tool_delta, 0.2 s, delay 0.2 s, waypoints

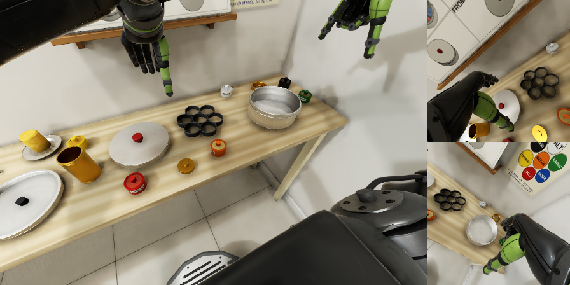R 288 143 417, -2 100 -2, -42 1 91, 72, tips 15 -12 123, 15 105 124, 6 43 74, -10 40 66, -22 39 60. L -122 205 377, 0 100 0, 44 0 -90, 96, tips 15 12 123, 21 -106 124, 4 -106 125, -13 -107 122, -28 -104 102. Base. Camera 451, 0 76 66, 100 0 0

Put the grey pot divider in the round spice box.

R517531550501509502501t500500500i500500500m500500500r500500500l500500500 L500501500500500500500 B500500500
